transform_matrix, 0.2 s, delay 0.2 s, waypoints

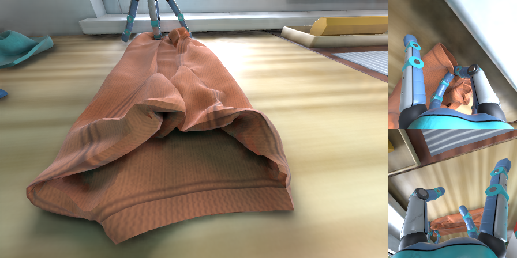R 397 -257 135, -1 0 -100, -49 87 1, 43, tips 0 -28 123, 90 0 114, 0 28 123, -96 0 108. L 583 20 11, -5 0 -100, 100 -1 -5, 0, tips 0 8 120, 82 0 120, 0 -5 118, -78 0 121. Base. Head -8 45. Camera 161 -11 96, 70 -10 -71, -14 -99 0
right matrix: -0.871 -0.491 -0.007 0.397 -0.491 0.871 0.004 -0.257 0.004 0.007 -1.000 0.135; gripper: 0.043; thumb: 0.000 -0.028 0.123; index: 0.090 0.000 0.114; middle: 0.000 0.028 0.123; ring: -0.096 0.000 0.108
left matrix: 0.015 0.999 -0.051 0.583 1.000 -0.015 0.004 0.020 0.003 -0.051 -0.999 0.011; gripper: 0.000; thumb: 0.000 0.008 0.120; index: 0.082 0.000 0.120; middle: 0.000 -0.005 0.118; ring: -0.078 0.000 0.121
base: 0.000 0.000 0.000
head: -0.140 0.785

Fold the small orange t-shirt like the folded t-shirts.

right matrix: -0.870 -0.492 -0.007 0.397 -0.492 0.870 0.003 -0.257 0.004 0.006 -1.000 0.136; gripper: 0.042; index: 0.093 0.000 0.111; ring: -0.096 0.000 0.109
left matrix: 0.017 0.998 -0.058 0.581 1.000 -0.017 0.006 0.020 0.005 -0.058 -0.998 0.011; thumb: 0.000 -0.016 0.101; index: 0.085 0.000 0.118; middle: 0.000 0.025 0.089; ring: -0.075 0.000 0.122
base: -0.001 0.000 0.000
head: -0.142 0.783
